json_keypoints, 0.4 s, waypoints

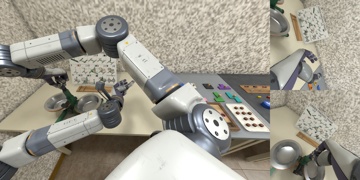R 628 -65 1102, 1 1 -100, 61 -79 0, 0, tips 16 46 123, 25 49 125, 6 46 122, -9 41 61, -21 40 56. L 393 -321 1107, 4 -100 2, -89 -3 45, 45, tips 15 -16 124, 24 -77 126, 6 -77 125, -10 -40 66, -22 -39 59. Base. Head -47 44. Camera 102 -59 1426, 49 -53 -69, -74 -68 0
{"right": {"points": [626.6, -65.5, 1221.5, 622.0, -56.7, 1101.5, 634.3, -72.5, 1101.6], "thumb": [16.0, 45.9, 122.6], "index": [24.9, 48.8, 125.2], "middle": [5.6, 45.7, 122.1], "ring": [-9.5, 40.7, 61.5], "little": [-21.4, 39.8, 55.5]}, "left": {"points": [388.6, -201.2, 1105.2, 364.2, -321.9, 1122.0, 422.5, -320.2, 1092.7], "thumb": [15.0, -16.5, 124.4], "index": [23.6, -76.9, 125.6], "middle": [6.0, -76.7, 125.1], "ring": [-9.9, -40.2, 66.1], "little": [-21.7, -39.4, 59.5]}, "base": [0.0, 0.0, 0.000], "head": [-0.826, 0.768]}

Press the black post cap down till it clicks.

{"right": {"points": [628.7, -70.7, 1227.0, 623.0, -61.0, 1107.1, 635.3, -76.8, 1106.9], "thumb": [15.4, 41.7, 123.0], "index": [24.3, 50.6, 125.1], "middle": [5.6, 54.5, 124.6], "ring": [-10.0, 40.6, 63.2], "little": [-21.3, 39.7, 56.8]}, "left": {"points": [391.6, -203.3, 1104.6, 367.3, -324.1, 1121.2, 425.3, -322.3, 1091.9], "thumb": [14.9, -16.4, 124.4], "index": [24.4, -76.3, 125.5], "middle": [6.0, -76.4, 125.0], "little": [-21.3, -39.3, 58.9]}, "base": [0.0, -0.1, 0.000]}
